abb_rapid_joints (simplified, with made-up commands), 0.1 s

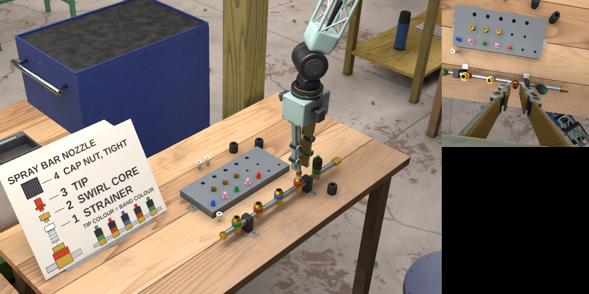R joints -11 43 116 0 21 54, 705 126 137, 0 0 -100, -68 -73 0, 26. Torso joints 249. Base. Camera 890 1667 1248, 3 -82 -57, -100 -4 0
MoveAbsJ [-10.6,43.3,115.9,0.0,20.8,53.8], v10, fine, tool0;
g_MoveTo 25.9;
Set_torso [249.2];
Set_base [0.0,0.0,0.0];

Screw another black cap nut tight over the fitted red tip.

MoveAbsJ [-10.6,41.2,117.4,0.0,21.4,42.8], v150, fine, tool0;
g_MoveTo 41.9;
Set_base [0.1,0.1,0.0];
